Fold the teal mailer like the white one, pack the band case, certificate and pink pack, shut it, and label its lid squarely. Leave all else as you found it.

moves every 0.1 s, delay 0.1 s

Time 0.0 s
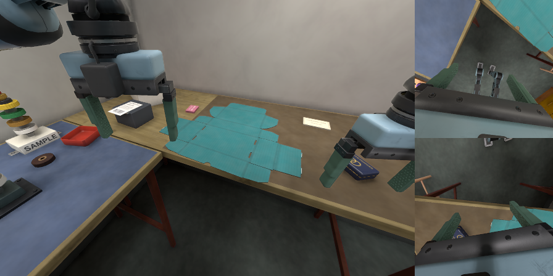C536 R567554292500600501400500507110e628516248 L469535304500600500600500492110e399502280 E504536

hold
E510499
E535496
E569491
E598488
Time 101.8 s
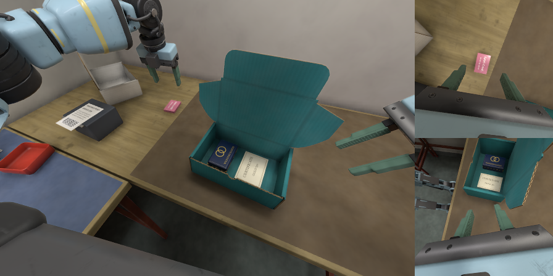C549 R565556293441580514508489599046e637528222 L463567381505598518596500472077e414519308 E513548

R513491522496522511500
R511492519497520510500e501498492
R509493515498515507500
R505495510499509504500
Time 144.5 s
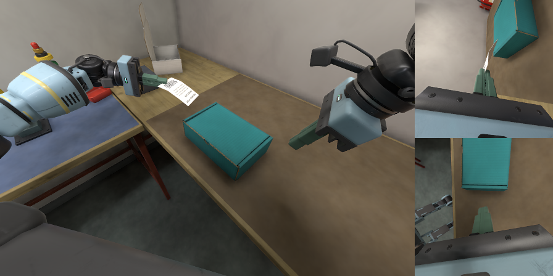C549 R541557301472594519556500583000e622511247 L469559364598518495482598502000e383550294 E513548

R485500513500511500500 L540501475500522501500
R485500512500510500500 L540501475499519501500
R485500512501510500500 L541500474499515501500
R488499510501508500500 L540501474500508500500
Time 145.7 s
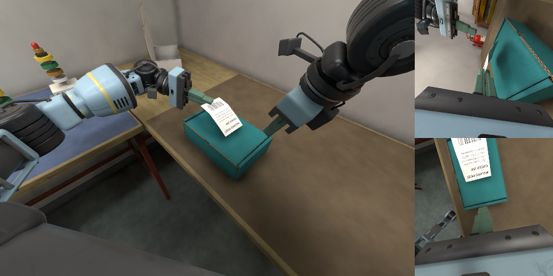C549 R531557309477594525574500567000e611505257 L503562342590519461483598507000e403553305 E513548

R494503506 L499504501
R487506513 L499509500
R481509521 L500515500
R477512525 L500518500
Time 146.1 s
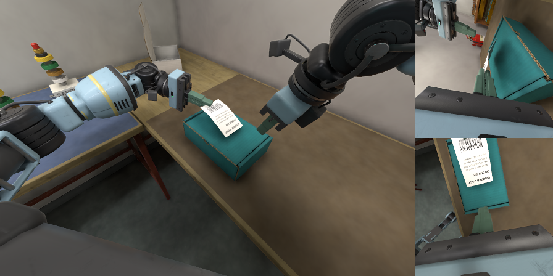C549 R528559313477594525574500567000e608505260 L502565343590519461483598507000e403553305 E513548

R476516525 L500519500
R478520523 L500517500
R484527518 L500515500
R490531512e488512512 L500510500e501501501
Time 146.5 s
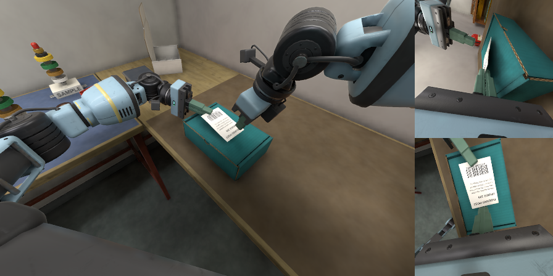C549 R518567323477594525574500567000e598509269 L502573343590519461483598507000e404557304 E513548

R495527506 L500505499
R499519502
R500510500 L500500500500501500500
L500500500500501500515
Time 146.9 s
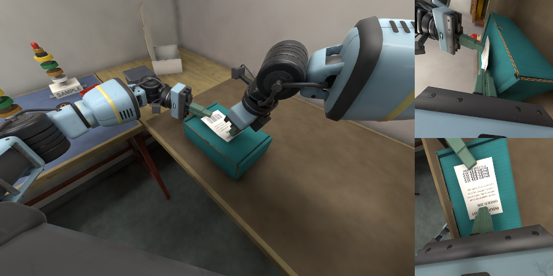C549 R516575326476594526574500567000e594513273 L502574343590519461483598508000e404557304 E513548

L500497500
L500496501
L499498501
hold
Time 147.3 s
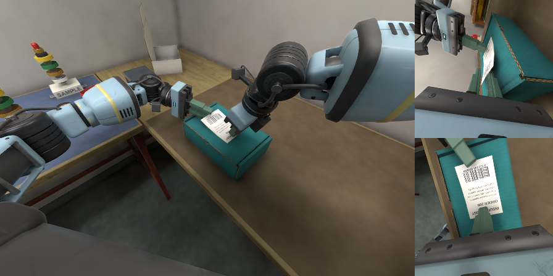C549 R516576326477594526574500567000e595514273 L502573343590519460483598508015e404557305 E513548

hold
hold
L494500504
L486499507
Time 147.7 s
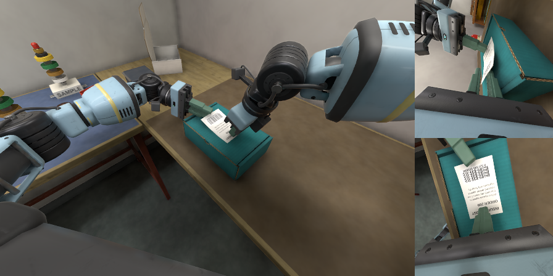C549 R516576326477594526574500567000e595514273 L502573343590519460483598508015e404557305 E513548

L477496511
R500505500 L471493513
R499498501 L470487513
R496492504 L474481512500500500540
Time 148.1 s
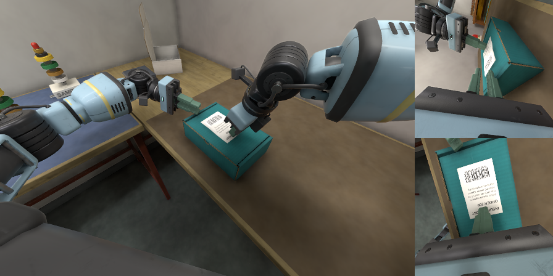C549 R516576326477594525574500567000e595514273 L491570347590519460483598508015e401555304 E513548

R488489513 L476476511
R482494520 L479475508
R485507516 L484478506
R493516507 L489484505
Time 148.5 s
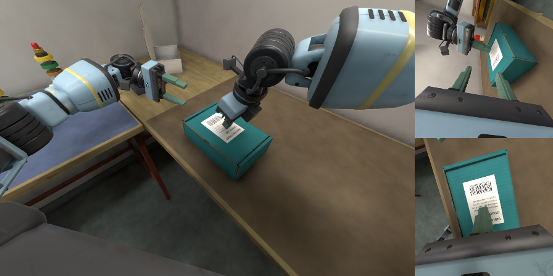C549 R510573332477594525574500567000e589513275 L482560351590519460483598508055e399550303 E513548

R499512502 L495491503
R501505501
R500498501
R497492504
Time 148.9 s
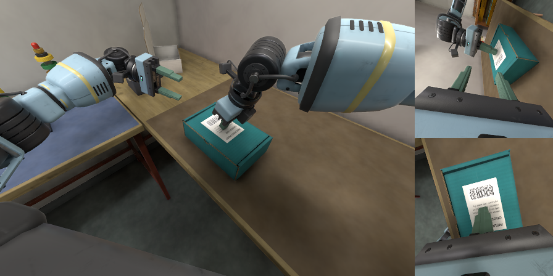C549 R509576333477594525574500567000e587515277 L479557352590519460483598508055e398548304 E513548

R488489514
R481494521
R484507516
R494516507
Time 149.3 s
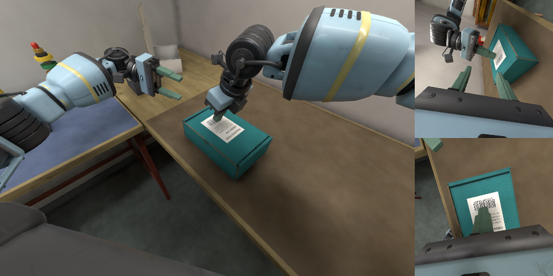C549 R503573339477594525574500567000e580515279 L479557352590519460483598508055e399548304 E513548

R500512502
R500505501
R500497500e499495499
R502486499500500500540e502490497
